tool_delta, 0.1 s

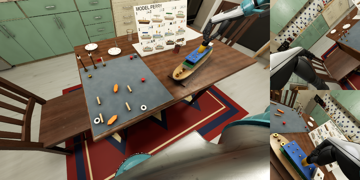R 370 243 490, -1 100 1, -79 -1 61, 0, tips 14 43 124, 24 49 125, 6 50 124. L -464 40 15, 0 100 0, 43 0 -90, 96, tips 15 12 123, 21 -106 124, 4 -106 125. Base. Head -26 54. Camera 440, 0 81 59, 100 0 0

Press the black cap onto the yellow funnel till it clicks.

R499501508502501499500t502510496i499496498m499496498 L503497499500500500500 B500500500 E501500
